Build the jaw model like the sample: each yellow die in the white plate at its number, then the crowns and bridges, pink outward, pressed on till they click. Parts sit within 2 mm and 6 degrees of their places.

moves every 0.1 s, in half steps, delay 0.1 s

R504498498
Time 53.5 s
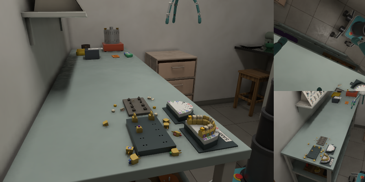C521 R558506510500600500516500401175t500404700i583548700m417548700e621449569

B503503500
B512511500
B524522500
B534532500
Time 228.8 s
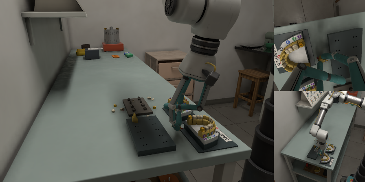C521 R531569360485599508413483545040t500553654i511506700m490508700e525448426

R430460529502524492500
R400466542504536489500
R376474552507542488500e488518558
R362486557508548486500e489528544
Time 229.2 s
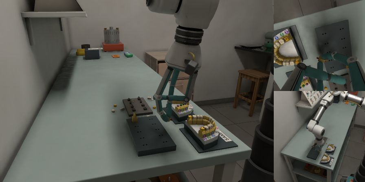C521 R522564364489599511417485554040t500553654i511506700m490508700e524447433

R355496560511550485500
R352506561512552486500
R355518560511550488500
R373530554512544491500
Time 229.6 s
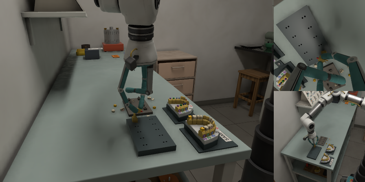C521 R501563373501599517433488573040t500553654i511506700m490508700e522452438

R395540546510536494500
R429544531509526496500
R455540518
R479528509
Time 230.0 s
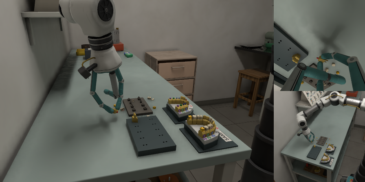C521 R483568381510597521449487585040t500553654i511506700m490508700e521462435

hold
R500506500
hold
hold
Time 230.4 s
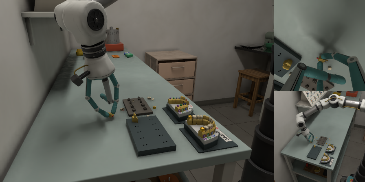C521 R481572382511597522452486586040t500553654i511506700m490508700e521466433

hold
R503506499
R501512498
R501516498
R501516498
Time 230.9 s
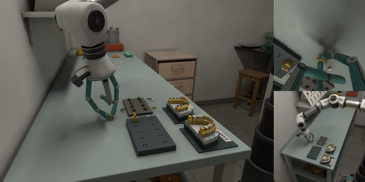C521 R481573382511597522452485586040t500553654i511506700m490508700e521467433

R503512499e501524503
Re500524504
R504502500500502500500
hold
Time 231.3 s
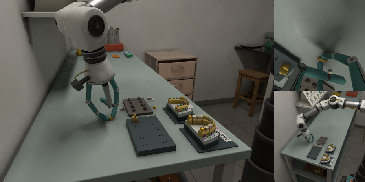C521 R480575382511597522452485586040t500553654i510506700m489508700e521469433

hold
R503500499
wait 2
Ri503502500m497502500
Ri502501499
hold
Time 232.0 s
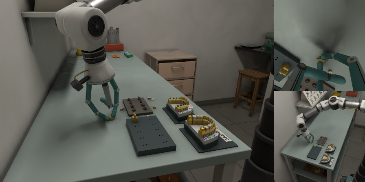C521 R480575382511597522452485587040t500553654i511506699m489508700e521470434

R503500499i504502500m498501500
Ri505503501
Ri506503502m501500500
Rm501499500
Ri504501501
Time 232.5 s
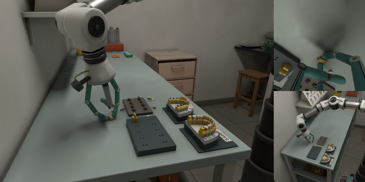C521 R481575382511597522452486587044t500553654i513507698m486510700e521470434

Ri503500501
hold
Ri502499501
Ri501499501
Ri500498501
hold
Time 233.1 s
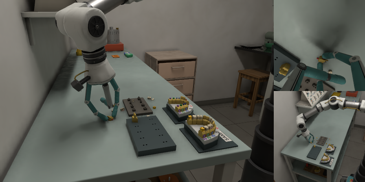C521 R480575383511597522452485587044t500553654i513507699m487509700e521470434

Ri501499501
R504498498i503500502
R504494498i504501502
R504488498i506502502
R503482499i507502502
R503474499i506502501
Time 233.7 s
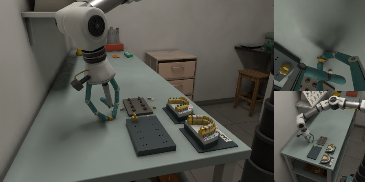C521 R481575382511597522452485587044t500553654i515507700m487509700e521470434

R503466499i499501499m499500500
R503466499i497500498
R503474499i496500498m498500499
hold
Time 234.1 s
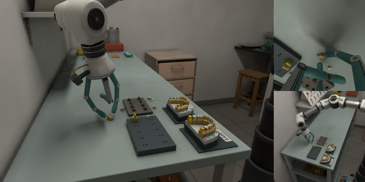C521 R480571382511597522452485587047t500553654i517509700m486509700e521468435

Ri499500500
hold
hold
R504496498505496507500
R507496495512494516500
